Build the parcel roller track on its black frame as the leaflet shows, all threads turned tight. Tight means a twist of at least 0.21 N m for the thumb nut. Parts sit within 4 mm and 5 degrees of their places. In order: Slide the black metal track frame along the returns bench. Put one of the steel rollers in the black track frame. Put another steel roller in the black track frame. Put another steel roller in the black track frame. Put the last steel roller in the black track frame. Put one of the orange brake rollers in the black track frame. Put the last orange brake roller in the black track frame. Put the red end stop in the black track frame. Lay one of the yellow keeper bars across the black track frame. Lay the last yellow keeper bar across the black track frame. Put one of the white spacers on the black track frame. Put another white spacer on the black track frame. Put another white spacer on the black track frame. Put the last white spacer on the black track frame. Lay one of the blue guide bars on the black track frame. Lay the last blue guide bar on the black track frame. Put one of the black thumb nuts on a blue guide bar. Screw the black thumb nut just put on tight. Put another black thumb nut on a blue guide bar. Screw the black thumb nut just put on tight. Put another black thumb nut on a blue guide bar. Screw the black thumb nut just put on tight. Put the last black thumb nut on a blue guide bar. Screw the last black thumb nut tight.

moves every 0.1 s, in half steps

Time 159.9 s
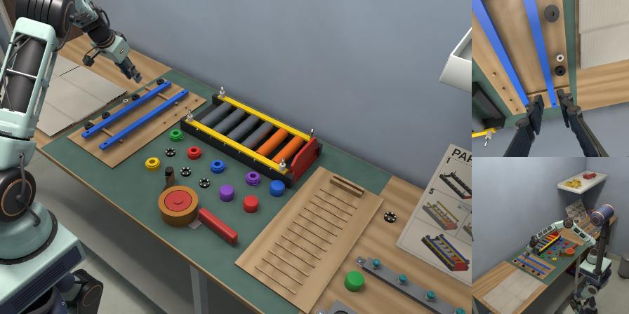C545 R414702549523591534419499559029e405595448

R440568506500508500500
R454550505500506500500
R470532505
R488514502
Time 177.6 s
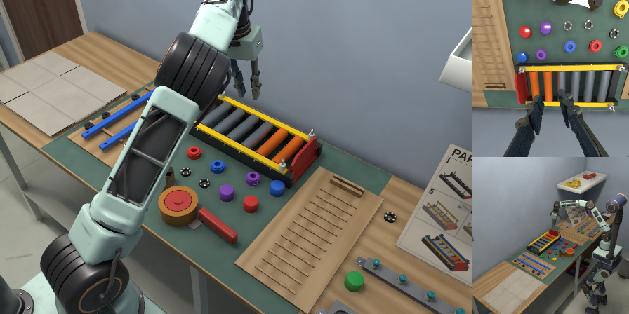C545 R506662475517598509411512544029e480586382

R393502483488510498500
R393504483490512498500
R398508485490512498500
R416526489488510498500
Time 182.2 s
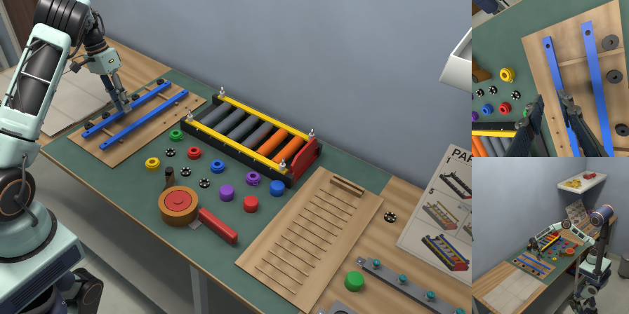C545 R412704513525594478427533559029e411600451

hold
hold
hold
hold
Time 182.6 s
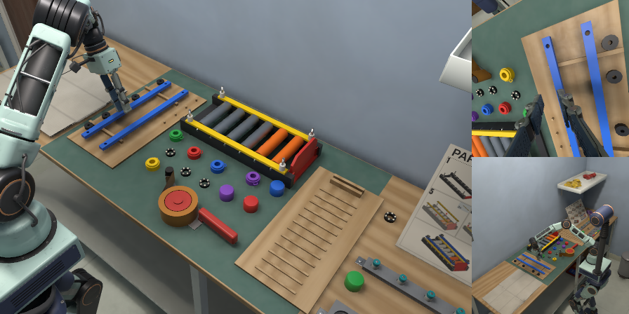C545 R412704514525594478427533559029e411600451

R506508508
R513516518
R523528529
R531538541
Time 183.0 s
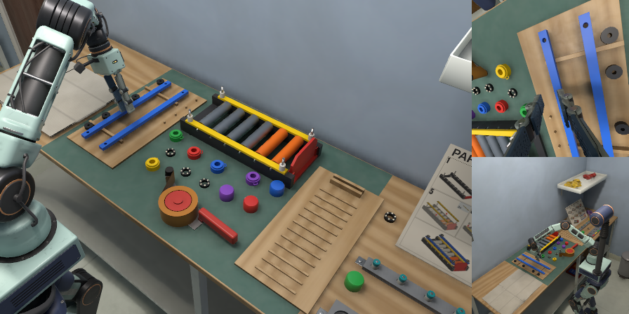C545 R415708517525594478427533559029e412604454

R535546547
R535548549500500498500
R533544541
R527540531
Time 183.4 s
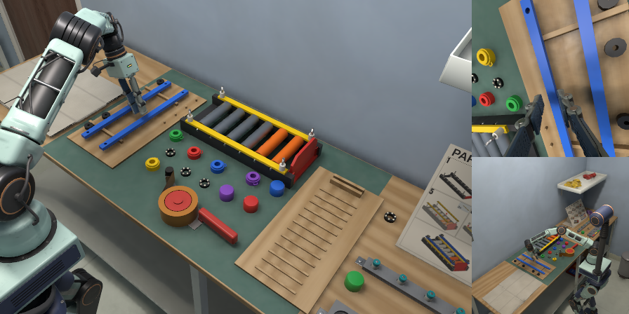C545 R423718527525594477427534560029e412618462

R518534515
R512530504
R508520498
R504512498
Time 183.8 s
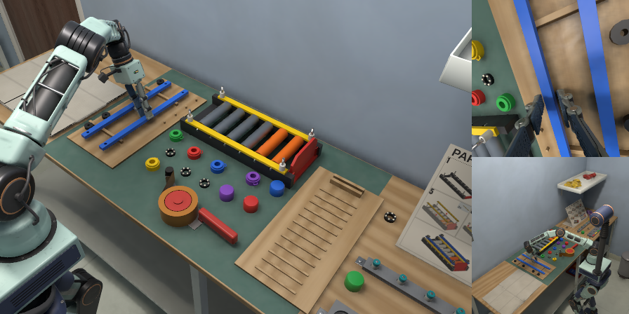C545 R426724529525594478427534560029e412623464

R502504498
hold
hold
hold
R500502500
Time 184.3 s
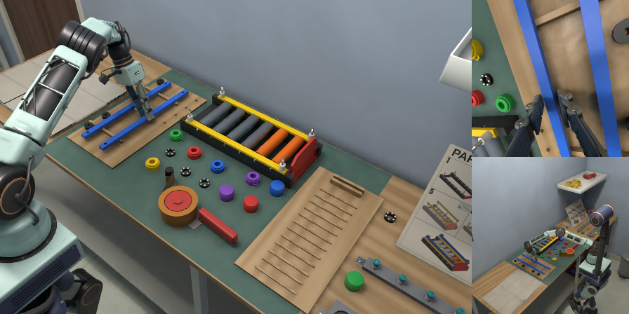C545 R426725528525594478427533560029e412623463

R500502500500500500471
R500502500
hold
hold
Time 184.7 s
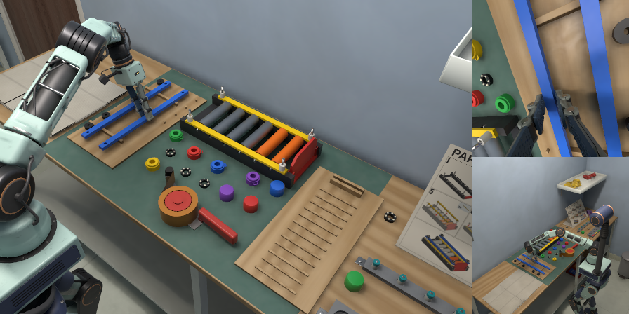C545 R426725528525594478427534560022e412623463

hold
hold
hold
hold
R500492500
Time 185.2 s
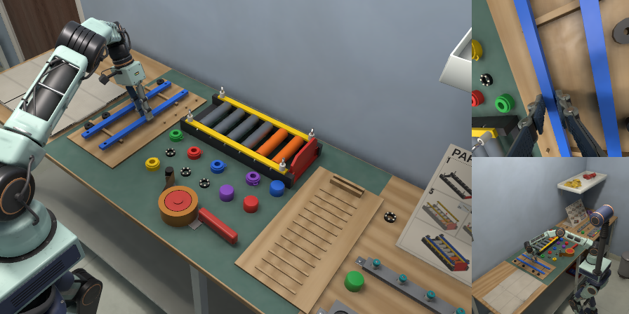C545 R426725528525594478427534560021e412623463

R502480500500498500500
R510462500500494502500
R522450497500490504500e519472481
R538442495500482504500e531464471
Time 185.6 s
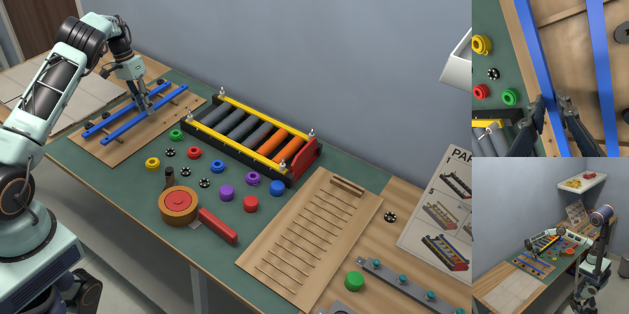C545 R428718528525595480424532556021e414619461

R552442492500474506500
R562442494502468506500
R566444494502466506500
R568444492502466504500
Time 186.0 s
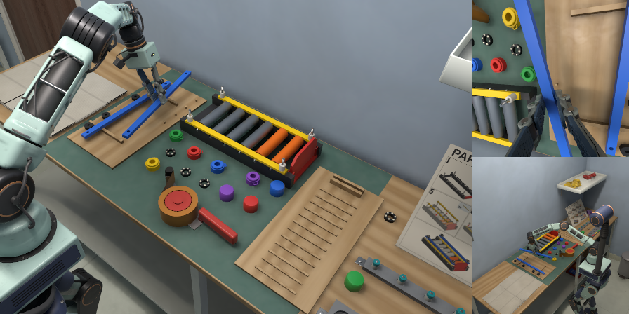C545 R441705527525596487412528538021e422610453

R570444492502464504500
R570450492502464504500
R574458492502464502500
R578474492502464500500
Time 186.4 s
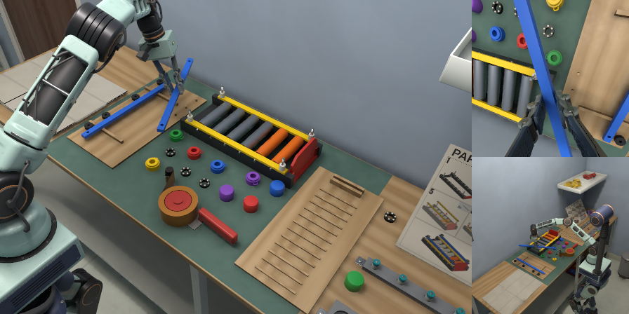C545 R456695525524597496404524513021e430604444

R582486492502464500500
R586494491502464500500e547510467
R586498491502466500500
R590500489502464498500
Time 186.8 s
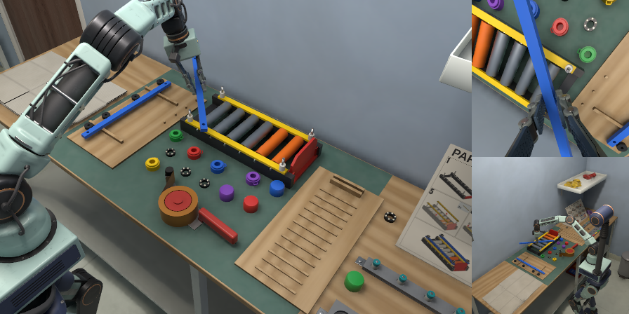C545 R475693523524597505404524487021e439605436

R586500491504464498500
R586500491504464496500
R588500491504464496500
R586504491504464496500
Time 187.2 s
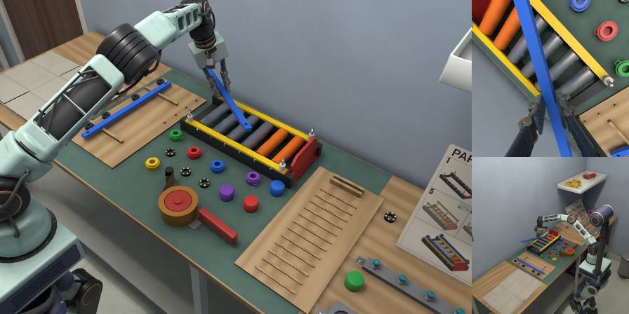C545 R494693521523596514412527462021e447609431

R588508489504464494500
R588508491504464492500
R586508491504466492500
R582512492504468492500
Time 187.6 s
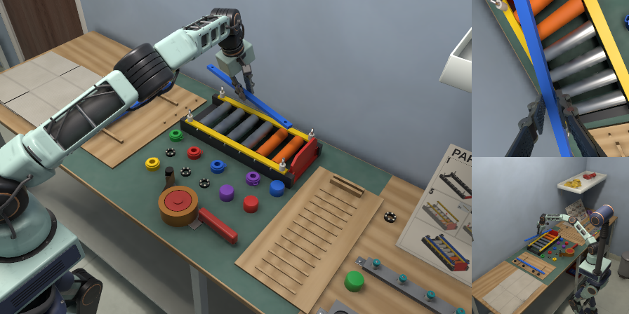C545 R513695519522595523426532440021e454618427

R574516494504470492500
R558520496502476492500
R542524497502484494500
R520522497502492496500
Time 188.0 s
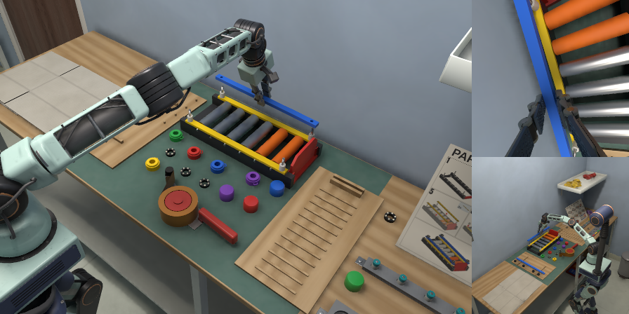C545 R526699518521593529440536429021e458628427

R508514498
R500508500
hold
hold
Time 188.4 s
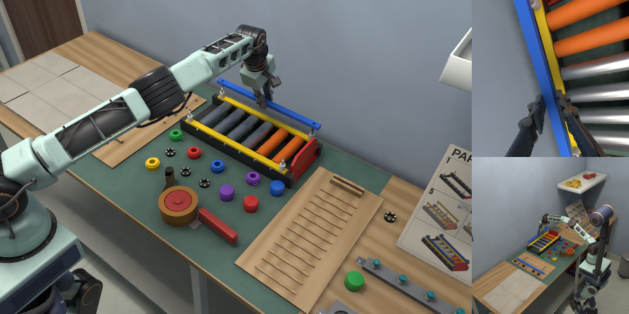C545 R527702518522593530441537429021e459629427

R500498500500498500500
hold
hold
R500500500
R498502502
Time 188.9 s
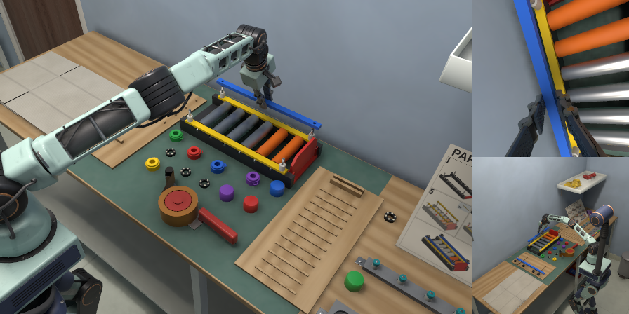C545 R527702518522593530441537428021e459629427

R498508502
R500510502
R500510500
R500508500
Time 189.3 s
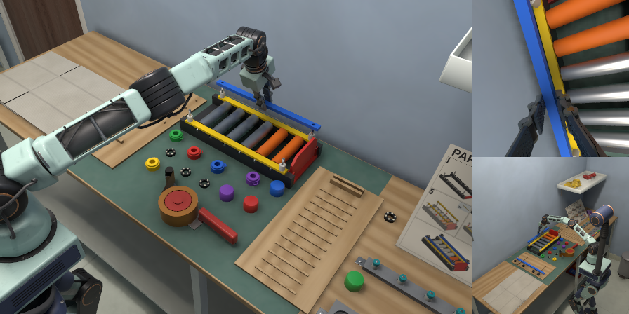C545 R527704518522593530441537428021e459630428

R500508498
R500508498
R498510498e506506494
R498512498
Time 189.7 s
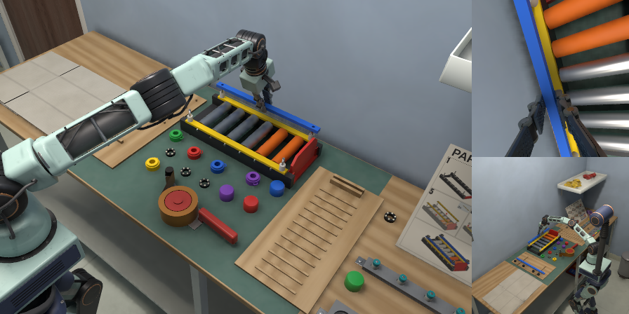C545 R527706518522593530441537428021e460631427

R498516498
R498518498
R498512498
hold
